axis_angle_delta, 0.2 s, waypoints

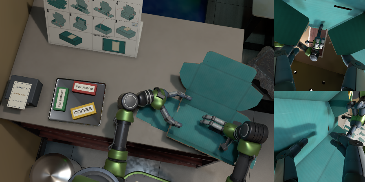R 481 -66 47, 14 79 -60, 9 59 80, 60, tips 0 -40 145, 12 38 147, -12 38 147. L 487 53 93, -9 -97 -21, 99 -7 -7, 110, tips 0 64 146, 12 -63 147, -12 -63 147. Base. Camera 134 137 1365, 28 9 -96, 33 -94 0

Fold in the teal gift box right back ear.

right position: -0.2 -0.6 1.1; rotation: 0.33 -0.91 -0.25 2.0; gripper: 4.5; thumb: 0.0 1.3 -0.1; index: 0.0 -0.9 -0.1; middle: 0.0 -0.9 -0.1
left position: 0.1 -0.2 -0.7; rotation: 0.77 0.55 0.32 0.1; gripper: 9.6; thumb: 0.0 -1.1 0.1; index: 0.0 0.8 0.1; middle: 0.0 0.8 0.1
base: 0.0 0.0 0.0
